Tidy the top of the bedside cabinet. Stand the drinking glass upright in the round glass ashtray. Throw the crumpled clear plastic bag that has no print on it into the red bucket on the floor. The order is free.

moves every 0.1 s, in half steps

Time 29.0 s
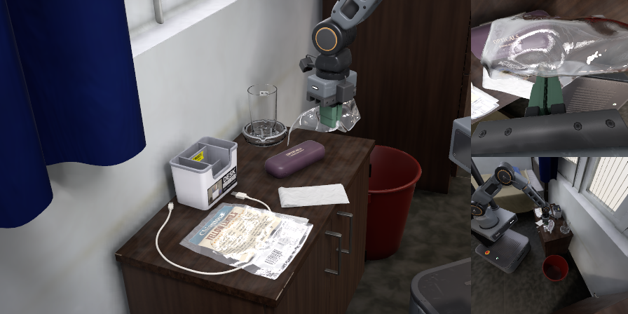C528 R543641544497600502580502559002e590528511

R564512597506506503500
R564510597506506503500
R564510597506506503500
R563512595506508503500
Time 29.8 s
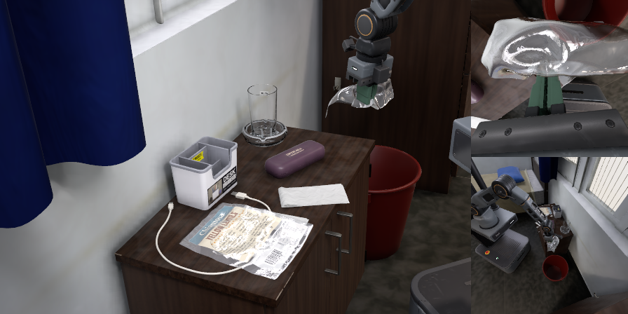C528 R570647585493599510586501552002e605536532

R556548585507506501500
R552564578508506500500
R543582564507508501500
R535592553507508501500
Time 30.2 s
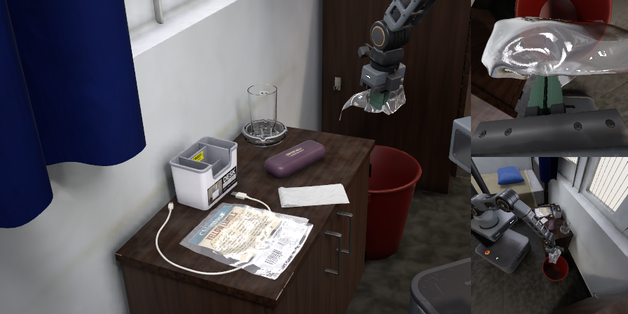C528 R581660602492599515588500548002e610550542

R524602538507506501500
R515610527507506501500
R508616514506506503500
R500614506507506504500
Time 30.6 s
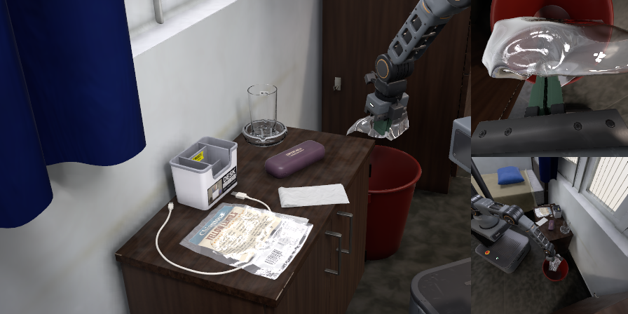C528 R585683608492598519590499543002e612572546

R497612500507506504500
R496606499504506504500
R496584499504506504500
R497556500
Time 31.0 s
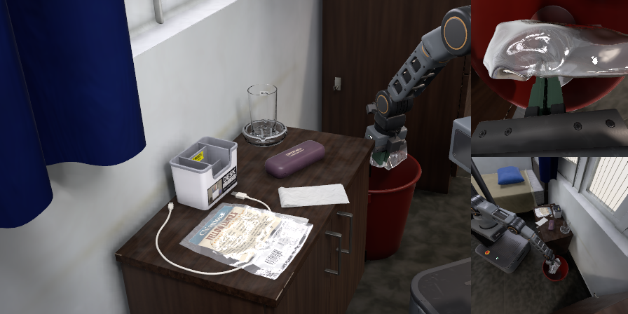C528 R585705609490597523592500539002e613595543

R497526500
hold
R499500499
hold
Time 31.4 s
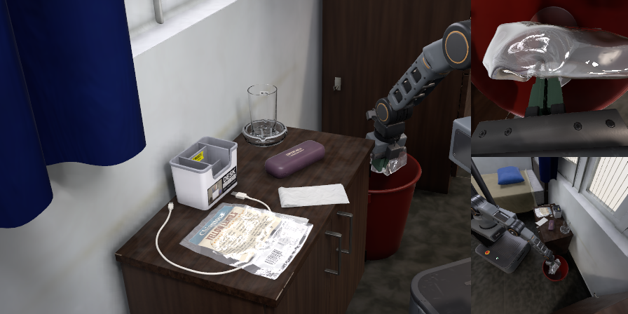C528 R585708609490597524592500539002e613600542

R499500499
hold
hold
R499500501
hold
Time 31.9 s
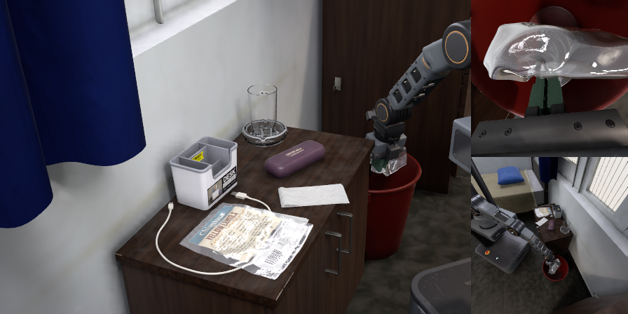C528 R585708609490597524592500539002e613600542

hold
hold
R499500499500500500540
R500500500500500500540
R500500500500500500540
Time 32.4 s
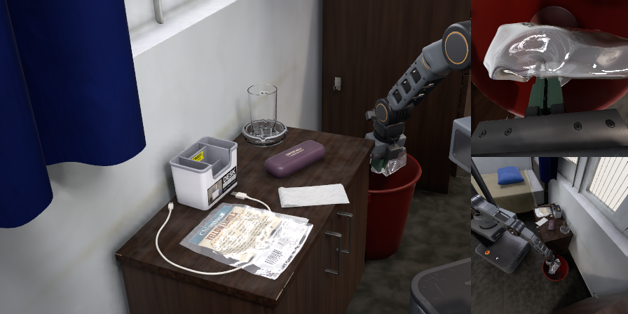C528 R584708609490597524592500539002e613600542

R500500500500500500540
R500500500500500500540
R500500500500500500540
R500500500500500500540
R500500500500500500539
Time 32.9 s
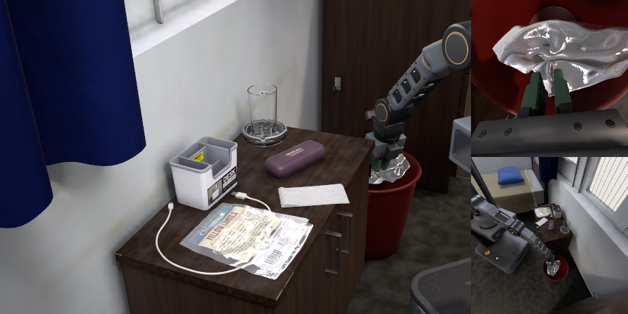C528 R584708609490597524592500539019e613600542

hold
hold
hold
hold
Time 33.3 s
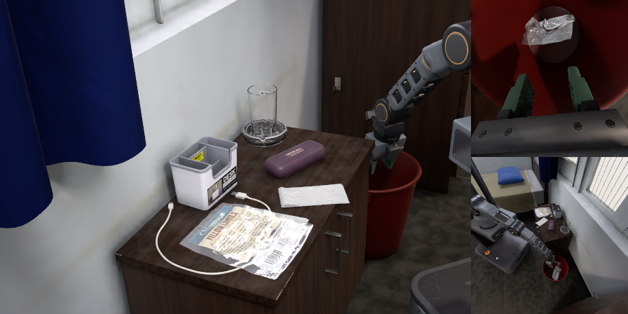C528 R584708609490597524592500539049e613600542

R501492496499500499503
R503480492494500497500
R504458487489500497507
R509436480482500493500
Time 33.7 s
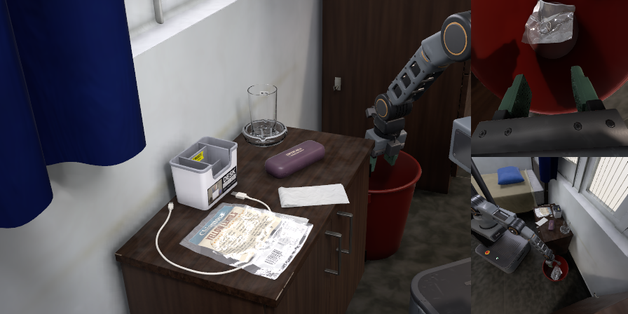C528 R585704607491598520592500539059e612593543

R511418475477500491508
R513414470476500490500
R511424475479500490500
R507446482483500491500
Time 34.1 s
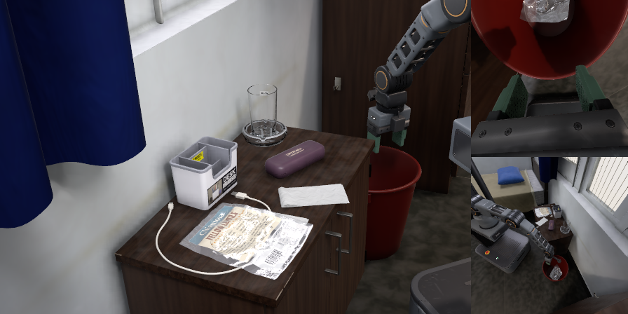C528 R587687602498600505592500539067e611575546

R504470490490500496500
hold
R501498499497500500503
hold
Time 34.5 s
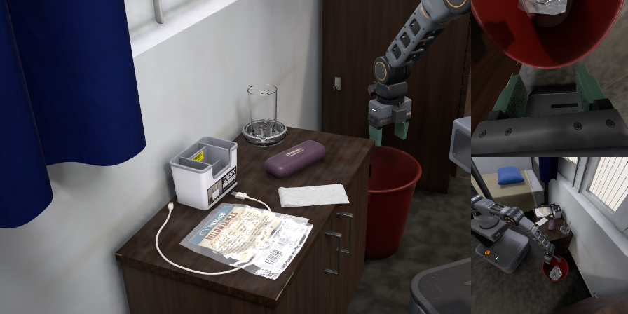C528 R588683600500600500592500539067e611572546

hold
hold
hold
hold
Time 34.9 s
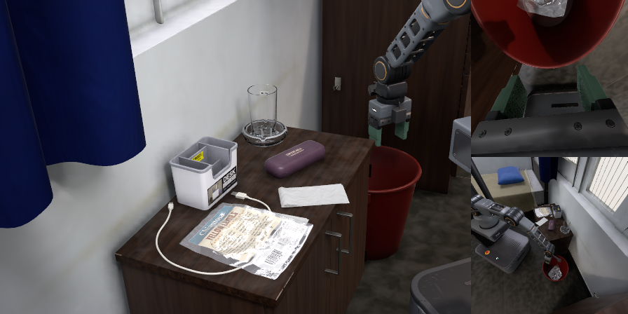C528 R588683600500600499592500539070e612573546

hold
hold
hold
hold
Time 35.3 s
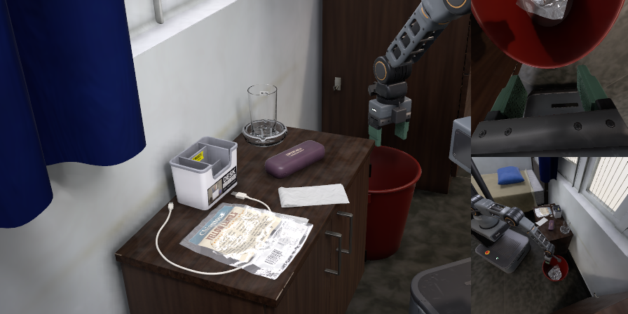C528 R588683600500600499592500539070e612573546

hold
hold
hold
hold
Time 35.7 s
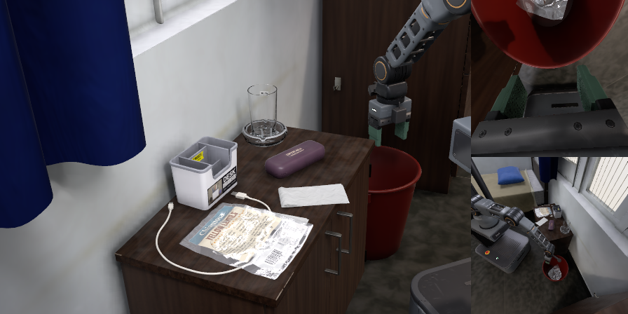C528 R588683600500600499592500539070e612573546

hold
hold
hold
hold
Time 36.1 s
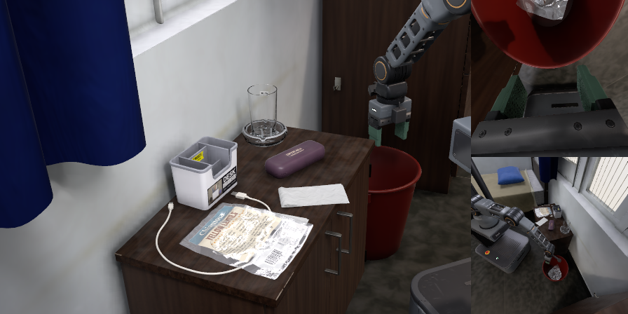C528 R588683600500600499592500539070e612573546

done
